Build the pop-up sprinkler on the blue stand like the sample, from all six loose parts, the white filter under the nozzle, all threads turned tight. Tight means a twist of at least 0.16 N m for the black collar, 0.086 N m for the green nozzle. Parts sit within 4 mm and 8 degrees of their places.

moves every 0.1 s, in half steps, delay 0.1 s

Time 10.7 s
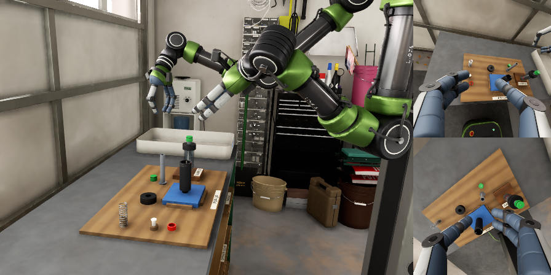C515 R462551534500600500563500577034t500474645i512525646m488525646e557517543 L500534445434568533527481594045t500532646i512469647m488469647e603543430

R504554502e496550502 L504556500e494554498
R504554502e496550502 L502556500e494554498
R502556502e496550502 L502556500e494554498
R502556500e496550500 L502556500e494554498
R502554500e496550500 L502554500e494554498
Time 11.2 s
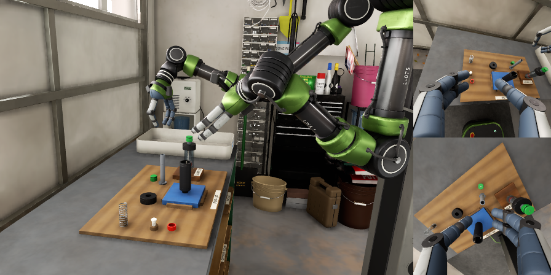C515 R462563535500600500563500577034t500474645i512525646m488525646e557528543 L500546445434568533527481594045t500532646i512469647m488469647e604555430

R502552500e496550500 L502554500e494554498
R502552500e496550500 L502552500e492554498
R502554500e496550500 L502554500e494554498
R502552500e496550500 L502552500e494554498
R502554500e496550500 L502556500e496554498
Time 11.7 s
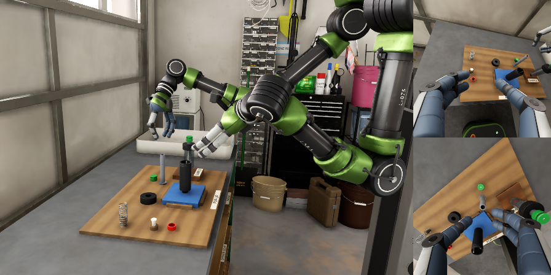C515 R462574535500600500563500577034t500474645i512525646m488525646e557540543 L500557445434568533527481594045t500532646i512469647m488469647e603566430

R502554500e496550502 L504554502e494554498
R502554500e496550502 L504554502e494554498
R502548500e494548502 L502548500e490554498
R502538500e494544502 L502538500e486550495
R502524500e494530502 L502524500e488534496
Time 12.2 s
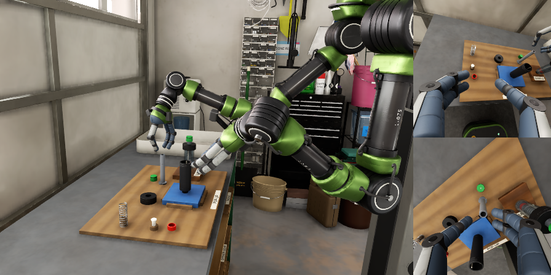C515 R462585535500600500563500577034t500474645i512525646m488525646e557551543 L500568445434568533527481594045t500532646i512469647m488469647e603577430

hold
hold
hold
hold
hold
hold
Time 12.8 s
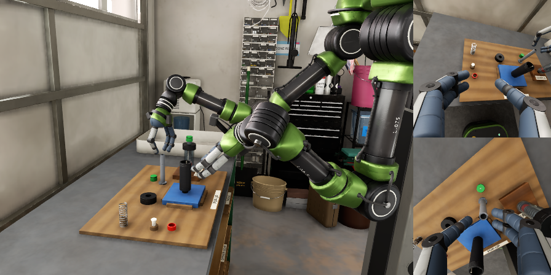C515 R462587534500600500563500577034t500474645i512525646m488525646e556555543 L500570445434568533527481594045t500532646i512469647m488469647e602582430

hold
R504510500500492500500
R506520498500484500500 L502502500
R506536498498474500500
R506550498498472500500
R504566498500478500500
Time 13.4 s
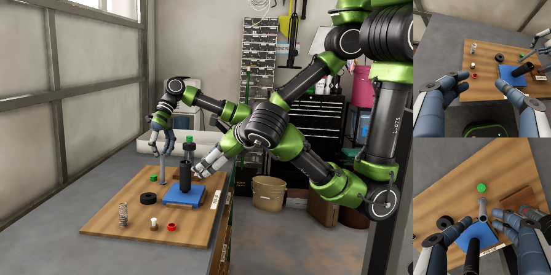C515 R462591534500600500556500583034t500474645i512525646m488525646e556555543 L500570445434568533527481594045t500532646i512469647m488469647e602582430

R504578498
R504578500
R504570500500498500500
R502552500
R502536500
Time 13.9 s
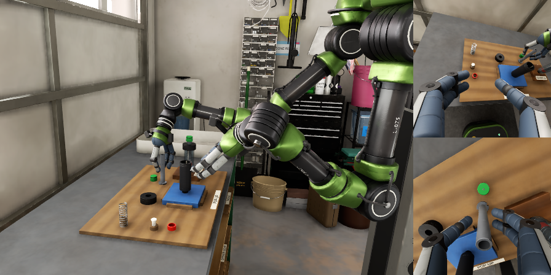C515 R462605534500600500549500587034t500474645i512525646m488525646e557556544 L500570445434568533527481594045t500532646i512469647m488469647e602582430

hold
hold
hold
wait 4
Rt500504500i500496500m500496500
hold
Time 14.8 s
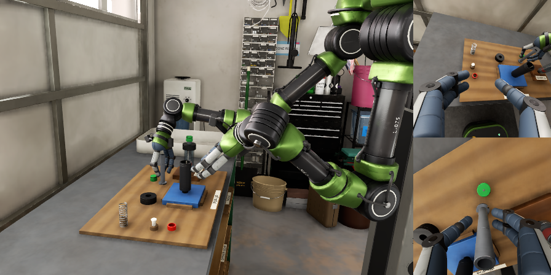C515 R462608534500600500549500587034t500474645i512525646m488525646e557556544 L500570445434568533527481594045t500532646i512469647m488469647e602582430

Rt500504500i500495500m500495500
Rt500504500i500495500m500495500
Rt500504500i500496500m500496500
Rt500504500i500495500m500495500
Rt500504500i500495500m500495500
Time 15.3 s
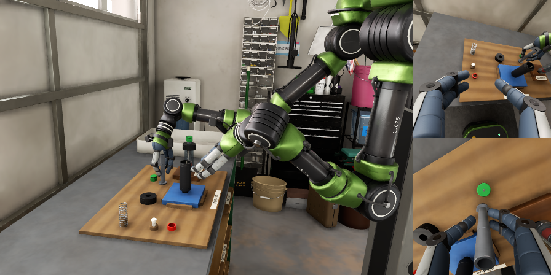C515 R462608534500600500549500587020t500481645i512518646m488518646e557556544 L500570445434568533527481594045t500532646i512469647m488469647e602582430

Rt500504500
Rt500504500i500495500m500495500
Rt500504500i500495500m500496500
Rt500499500i500499500m500499500
Rt500506497i500496498m500496498
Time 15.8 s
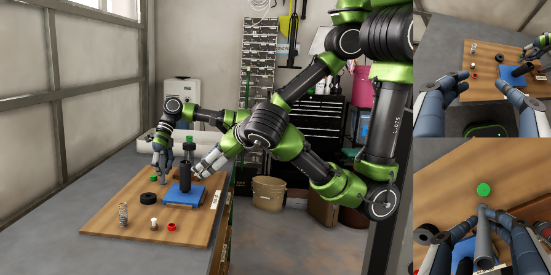C515 R462608534500600500549500587011t500485646i512513647m488512647e557556544 L500570445434568533527481594045t500532646i512469647m488469647e602582430

Rt500513494i500491496m500491496
Rt500519491i500486494m500487494
R502498500t500517493
R502490500t500513495i500487495m500489496
R502478500t500510496i500489495m500490496
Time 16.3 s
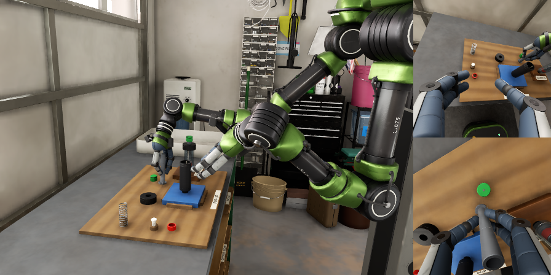C515 R462608534500600500549500587007t500488644i512512646m488511646e557556544 L500570445434568533527481594045t500532646i512469647m488469647e602582430

R502466500
R502460502t500511495
R502462500
R502470500
hold
